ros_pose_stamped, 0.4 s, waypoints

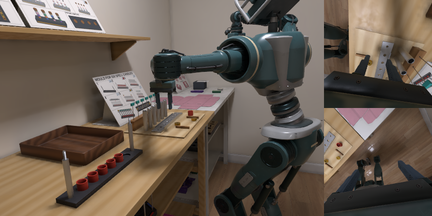R 361 -208 343, 0 0 -100, 0 -100 0, 110. L 341 359 131, 4 -8 -100, 87 49 0, 47. Base. Camera -529 1016 377, 78 -58 -23, -60 -80 -5
right_pose: {position: {x: 0.3610, y: -0.2077, z: 0.3431}, orientation: {x: -1.000, y: 0.000, z: -0.001, w: 0.000}}
right_gripper: {position: 0.1100}
left_pose: {position: {x: 0.3413, y: 0.3591, z: 0.1310}, orientation: {x: 0.504, y: 0.863, z: -0.022, w: 0.038}}
left_gripper: {position: 0.0475}
base: {forward: 0.0000, left: 0.0000, turn_left: 0.000}

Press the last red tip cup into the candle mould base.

right_pose: {position: {x: 0.3611, y: -0.2078, z: 0.3430}, orientation: {x: -1.000, y: 0.000, z: 0.000, w: 0.000}}
left_pose: {position: {x: 0.3927, y: 0.2443, z: 0.1104}, orientation: {x: 0.502, y: 0.860, z: -0.045, w: 0.080}}
base: {forward: 0.0000, left: -0.0001, turn_left: 0.000}
